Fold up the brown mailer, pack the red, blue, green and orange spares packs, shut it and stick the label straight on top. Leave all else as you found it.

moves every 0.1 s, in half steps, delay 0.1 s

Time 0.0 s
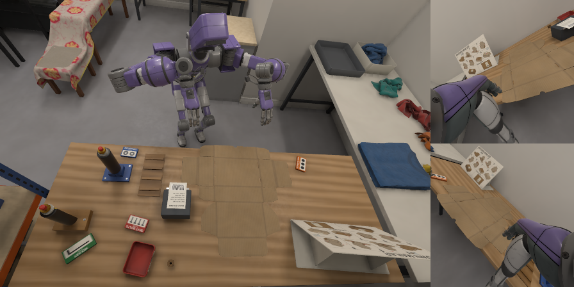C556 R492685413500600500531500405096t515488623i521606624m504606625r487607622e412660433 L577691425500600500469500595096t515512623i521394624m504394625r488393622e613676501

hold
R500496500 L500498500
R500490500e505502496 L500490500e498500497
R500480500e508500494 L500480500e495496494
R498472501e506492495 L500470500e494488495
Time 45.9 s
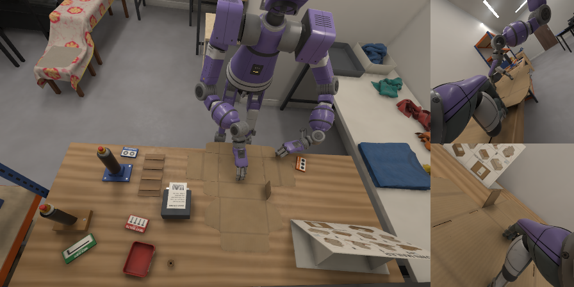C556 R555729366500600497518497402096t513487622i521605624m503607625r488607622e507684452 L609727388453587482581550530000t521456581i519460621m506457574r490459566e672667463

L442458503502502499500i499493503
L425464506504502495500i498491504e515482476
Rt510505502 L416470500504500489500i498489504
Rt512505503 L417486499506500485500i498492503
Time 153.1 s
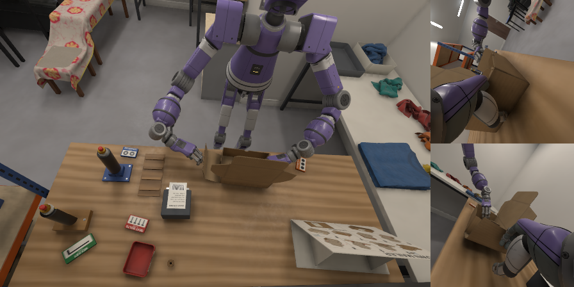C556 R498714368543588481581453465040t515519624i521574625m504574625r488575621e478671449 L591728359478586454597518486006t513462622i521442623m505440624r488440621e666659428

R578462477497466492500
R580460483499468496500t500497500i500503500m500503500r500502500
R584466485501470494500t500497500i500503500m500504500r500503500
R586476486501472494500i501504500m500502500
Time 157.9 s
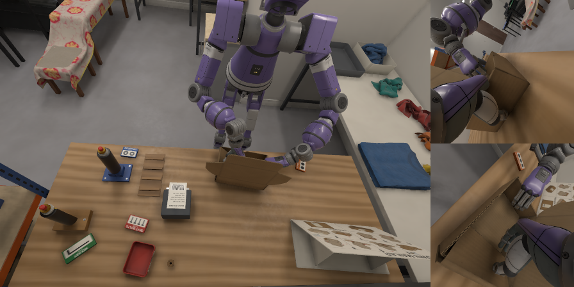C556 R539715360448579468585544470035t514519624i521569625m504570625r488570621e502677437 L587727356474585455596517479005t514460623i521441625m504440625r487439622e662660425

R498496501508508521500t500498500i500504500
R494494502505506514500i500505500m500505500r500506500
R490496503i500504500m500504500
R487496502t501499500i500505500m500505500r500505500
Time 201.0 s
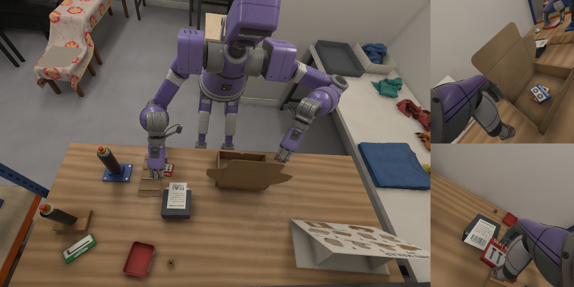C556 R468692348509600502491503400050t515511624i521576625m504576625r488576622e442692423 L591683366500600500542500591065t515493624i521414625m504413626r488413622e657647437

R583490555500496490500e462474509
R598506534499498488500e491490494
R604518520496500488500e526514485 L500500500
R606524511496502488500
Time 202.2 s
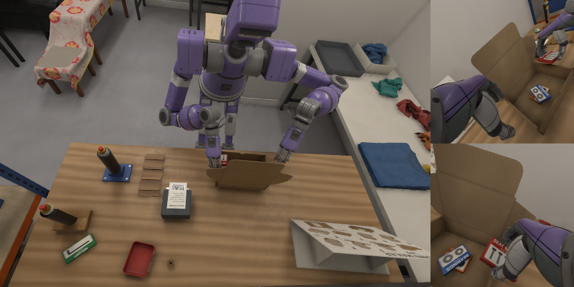C556 R531702361528596494491497401050t515511624i521576625m504576625r488576622e470703417 L591683366500600500542500591065t515493624i521414625m504413626r488413622e657647437

R604504492505494531500e594464415
R606500491506494535500e613458424
R600500493507494532500e606454438
R562500496504496522500e566464461
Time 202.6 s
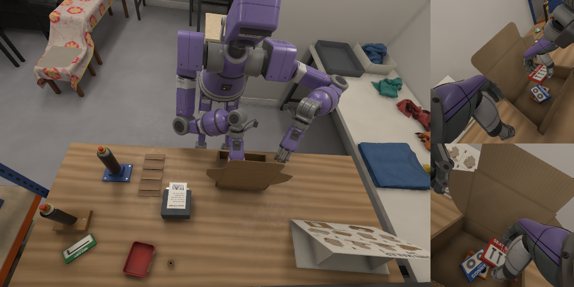C556 R552703360507600498494498400050t515511624i521576625m504576625r488576622e492694402 L591683366500600500542500591065t515493624i521414625m504413626r488413622e657647437

R522500499e522484483
R500500500
hold
hold
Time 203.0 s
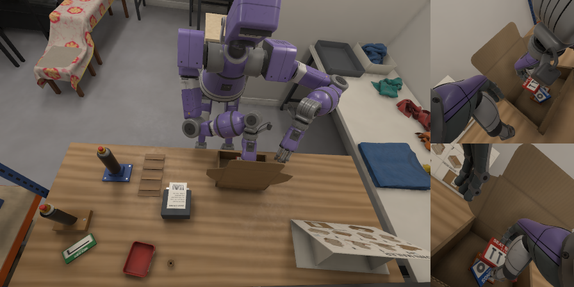C556 R557703359500600499495499400050t515511624i521576625m504576625r488576622e494692399 L591683366500600500542500591065t515493624i521414625m504413626r488413622e657647437

hold
R500534500
R500566500
R498584501
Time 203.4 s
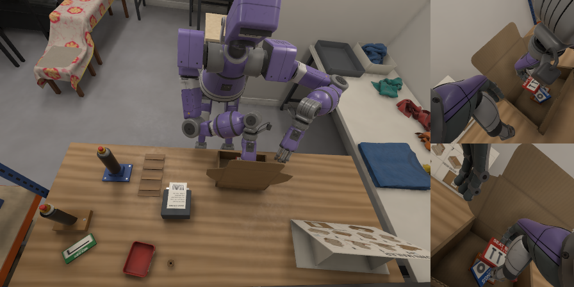C556 R557707359500600499495499400050t515511624i521576625m504576625r488576622e493695402 L591683366500600500542500591065t515493624i521414625m504413626r488413622e657647437

R500578500
R500558500
R500538500t500510500i500495500m500498500r500498500
R500518500t500503500i500498500m500499500r500499500
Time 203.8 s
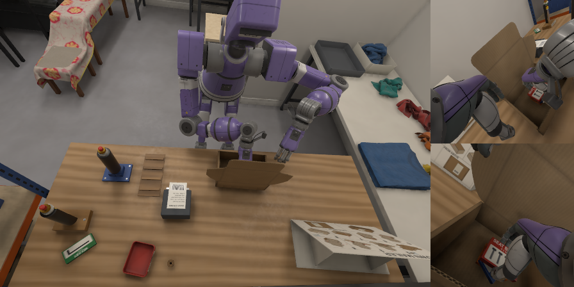C556 R557722359500600499495499400050t515511624i521576625m504576625r488576622e490698407 L591683366500600500542500591065t515493624i521414625m504413626r488413622e657647437

Rt500499500i500501500m500501500r500501500
R498502501t500499500
Rt500499500i500502500m500502500r500502500
Rt500498500i500503500m500503500r500503500
Rt500495500i500508500m500508500r500508500
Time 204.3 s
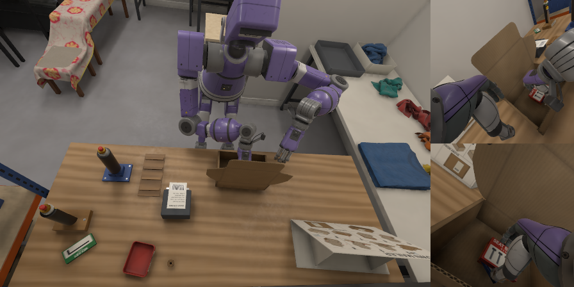C556 R557723359500600499496499400054t515509624i521578625m504578625r488578622e489698407 L591683366500600500542500591065t515493624i521414625m504413626r488413622e657647437

Rt500492500i500512500m500512500r500510500
Ri500511500m500511500
Rt500499500i500504500m500509500
Rt500503500i500499500m500503500
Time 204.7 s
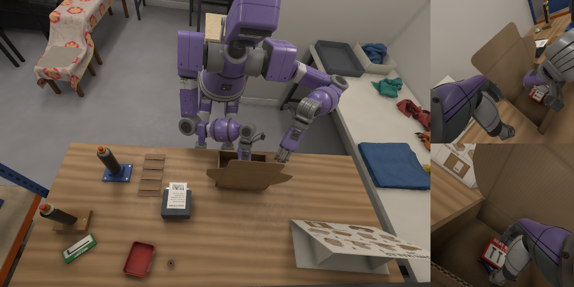C556 R557723359500600499495499400072t515502624i521589626m504589625r488587622e489698407 L591683366500600500542500591065t515493624i521414625m504413626r488413622e657647437

Rm500498500
Rm500496500
Ri500499500
Rt500501500
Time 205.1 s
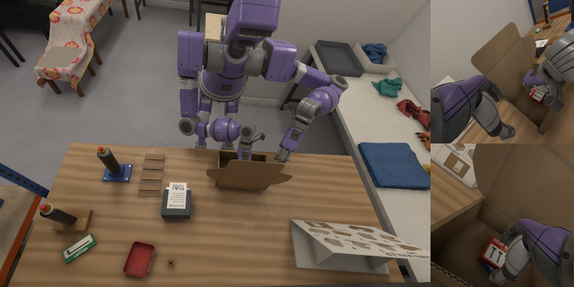C556 R557723359500600499495499400069t515504624i521589625m504589625r488588622e489698407 L591683366500600500542500591065t515493624i521414625m504413626r488413622e657647437

hold
hold
R500458500e507486482 L490462487497502512500
R496418501e512476469 L481424472492504523500
R478408504500496497500e496480471 L476408468490504530500
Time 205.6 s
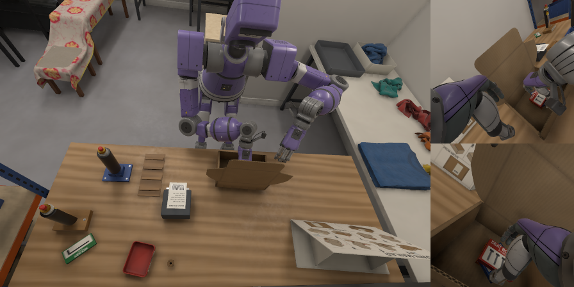C556 R557715360500600499495499400068t515505624i521588625m504588625r488588622e491696404 L589675363492600498543506590065t515493624i521414625m504413626r488413622e657647436

R456418511502490496500e471488481 L472408473493504530500e492508473
R433436517502484493500e438494491 L469414488504494522500
R417450519503480490500e406488490 L466422498514484512500
R408462521503478490500e391488501 L472432499517478502500
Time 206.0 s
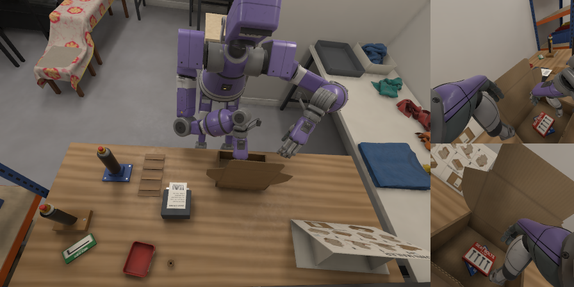C556 R544700363506600500506500400068t515505624i521588625m504588625r488588622e478694401 L582657360476597498538511592065t515493624i521414625m504413626r488413622e653650425

R407468519504476492500e395490516 L484436495514478495500
R406480520504472499500e393488527 L500440483508480484500
R403492517502468506500 L513446470502482473500
R402498516502466509500 L519448461499484468500e467442435
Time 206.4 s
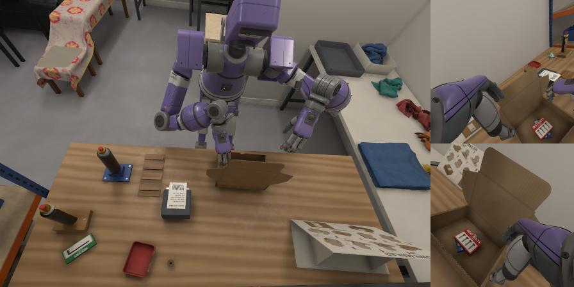C556 R524695367507600503526501403068t515505624i521588625m504588625r488588622e455691406 L582644357486599502524502597065t515493624i521414625m504413626r488413622e646645407

R404500514503466508500 L520454463497484470500e479434458
R405504516502466506500 L515468476497490480500e489454478
R409510518499466506500 L507488492
R411520521498466504500
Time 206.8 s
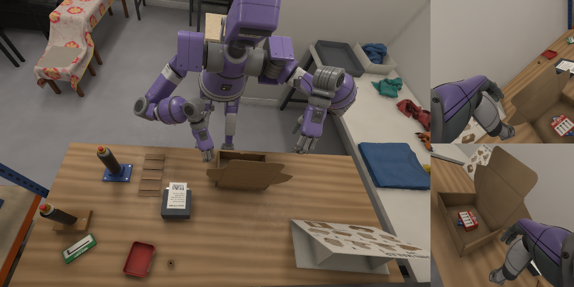C556 R504696370501600505549504413068t515505624i521588625m504588625r488588622e432682420 L585638351500600500517500599065t515493624i521414625m504413626r488413622e643636401

R420526523496468501500
R421530524494468499500 L500500500
R427528522494468499500
R452518513496480498500
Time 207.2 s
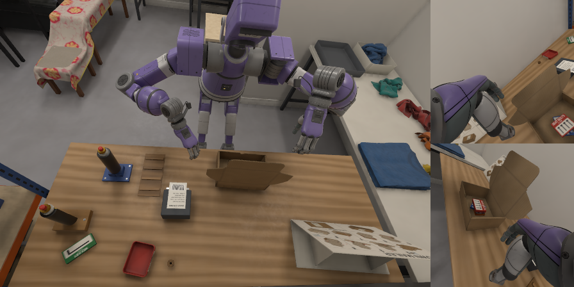C556 R487702375500600501569501428068t515505624i521588625m504588625r488588622e414664440 L585638351500600500517500599065t515493624i521414625m504413626r488413622e643636401

hold
hold
hold
hold
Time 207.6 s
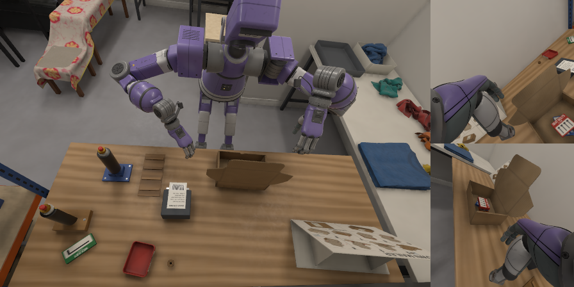C556 R485703376501600500571500430068t515505624i521588625m504588625r488588622e412660442 L585638351500600500517500599065t515493624i521414625m504413626r488413622e643636401

B500498498
B500494494
B500489489
B501484484
B501480481
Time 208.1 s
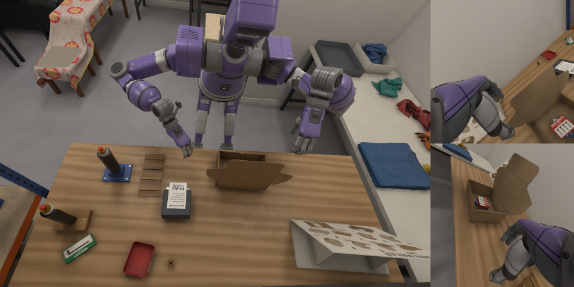C556 R480703377500600500569500428068t515505624i521588625m504588625r488588622e407661445 L580638350500600500519500598065t515493624i521414625m504413626r488413622e637636398

B501476477
B501473474
R498500501 B501470470
B500467468
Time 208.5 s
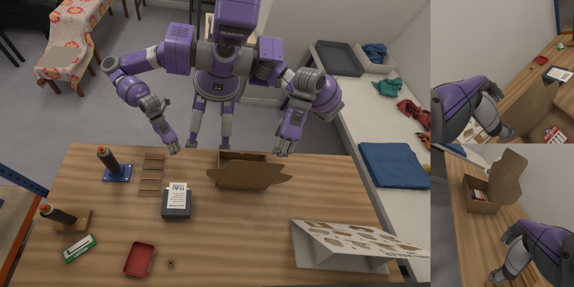C556 R463703380500600500564500423068t515505624i521588625m504588625r488588622e395660455 L561638347500600500526500597065t515493624i521414625m504413626r488413622e620636390

B500464465
B501463463
B501461462
B501461462
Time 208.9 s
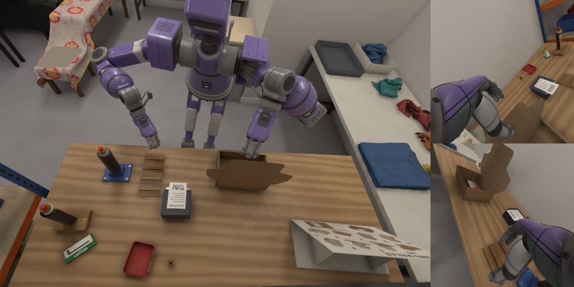C556 R439703388501600500556500417068t515505624i521588625m504588625r488588622e379660470 L533638345500600500536500593065t515493624i521414625m504413626r488413622e596636381

B500462462
B500462462
B501463464
B501464465
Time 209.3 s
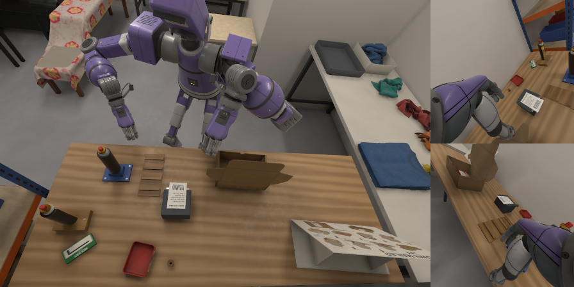C556 R415703400501600500546500411068t515505624i521588625m504588625r488588622e364660487 L503638346500600500546500589065t515493624i521414625m504413626r488413622e570636375

B501467467
B501469469
B501472472
B500475475
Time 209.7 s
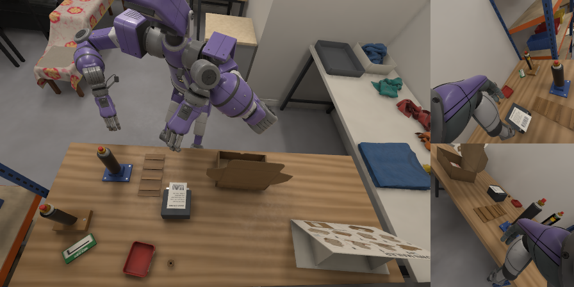C556 R395703411501600500537500407068t515505624i521588625m504588625r488588622e353660502 L478638349500600500554500584065t515493624i521414625m504413626r488413622e548636372

B500478479
B501483484
B501488488
B500492492
